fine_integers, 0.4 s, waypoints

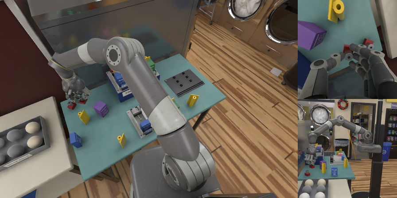R 614 421 962, 2 5 -100, 27 96 5, 21, tips 0 -19 175, 30 14 177, 0 25 179, -30 17 177. Base. Head -14 56. Camera 9 140 1704, 54 -14 -83, -25 -97 0
61439,42076,96160,4286,30978,834,2110,0,-1947,17512,3034,1413,17655,0,2493,17871,-3034,1683,17675,0,0,0,-2522,9778

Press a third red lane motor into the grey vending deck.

57094,35407,101588,6958,30533,764,598,0,-1668,17482,3034,1531,17711,0,1632,17681,-3034,1783,17675,1,0,-3,-2516,9779
